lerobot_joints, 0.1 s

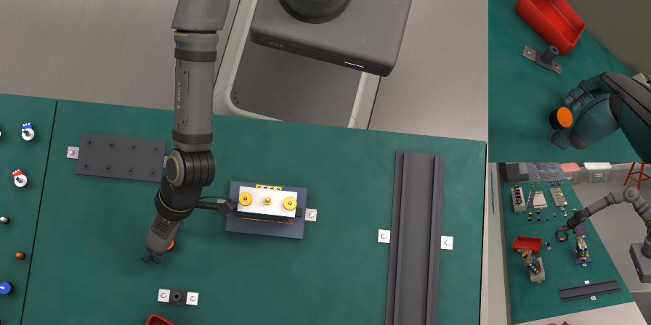R joints -130 -47 -127 89 -75 36 55, 612 -130 18, 3 -1 -100, 94 -34 3, 39, tips 12 13 104, 18 65 105, 3 66 105. Torso joints 429. Base. Camera 703 50 1344, -20 -6 -98, -27 96 -1
{"j1.pos": -129.7, "j2.pos": -47.5, "j3.pos": -126.9, "j4.pos": 88.7, "j5.pos": -75.4, "j6.pos": 35.6, "j7.pos": 55.3, "grip.pos": 49, "thumb_x.pos": 12.3, "thumb_y.pos": 13.4, "thumb_z.pos": 104.4, "index_x.pos": 18.1, "index_y.pos": 65.5, "index_z.pos": 105.1, "middle_x.pos": 3.2, "middle_y.pos": 65.5, "middle_z.pos": 104.9, "t1.pos": 429.1, "forward.pos": 0.0, "left.pos": 0.0, "turn_left.pos": 0.0}

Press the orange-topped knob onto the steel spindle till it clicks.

{"j1.pos": -129.8, "j2.pos": -47.6, "j3.pos": -127.0, "j4.pos": 88.7, "j5.pos": -75.6, "j6.pos": 35.5, "j7.pos": 55.6, "grip.pos": 49, "thumb_x.pos": 12.5, "thumb_y.pos": 13.2, "thumb_z.pos": 104.4, "index_x.pos": 18.0, "index_y.pos": 65.1, "index_z.pos": 105.1, "middle_x.pos": 3.3, "middle_y.pos": 65.6, "middle_z.pos": 104.9, "t1.pos": 429.1, "forward.pos": -0.2, "left.pos": -0.1, "turn_left.pos": 0.0}
